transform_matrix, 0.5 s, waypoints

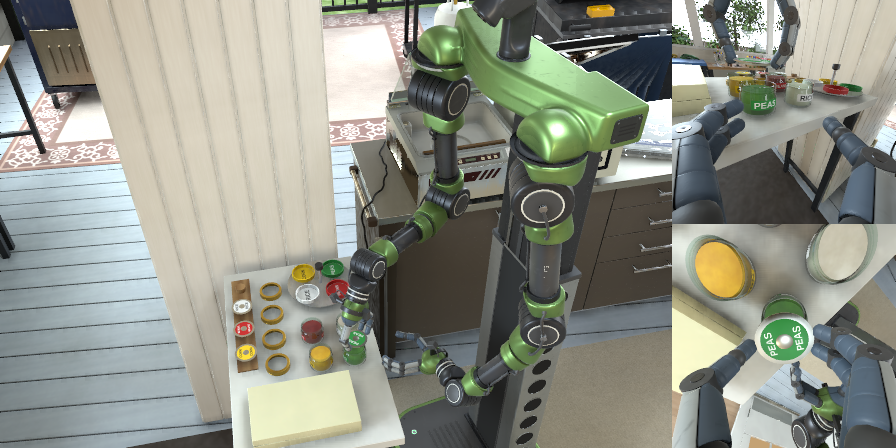R 381 -63 960, -1 -1 -100, -82 -57 1, 61, tips 0 -39 146, 12 39 147, -12 38 147. L 278 -35 899, 71 -70 0, -70 -71 0, 87, tips 0 53 145, 12 -52 146, -12 -52 146. Base. Camera 764 1060 2336, -23 -74 -63, -94 33 -5
right matrix: 0.570 -0.822 -0.010 0.381 -0.822 -0.570 -0.009 -0.063 0.002 0.013 -1.000 0.960; gripper: 0.061; thumb: 0.000 -0.039 0.146; index: 0.012 0.039 0.147; middle: -0.012 0.038 0.147
left matrix: -0.002 -0.701 0.713 0.278 0.002 -0.713 -0.701 -0.035 1.000 0.000 0.003 0.899; gripper: 0.087; thumb: 0.000 0.053 0.145; index: 0.012 -0.052 0.146; middle: -0.012 -0.052 0.146
base: 0.000 0.000 0.000

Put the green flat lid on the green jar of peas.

right matrix: 0.570 -0.822 -0.010 0.384 -0.822 -0.570 -0.009 -0.071 0.002 0.013 -1.000 0.927; gripper: 0.058; thumb: 0.000 -0.038 0.146; index: 0.012 0.038 0.147; middle: -0.012 0.037 0.147
left matrix: -0.001 -0.701 0.713 0.278 0.001 -0.713 -0.701 -0.035 1.000 0.000 0.002 0.899; gripper: 0.088
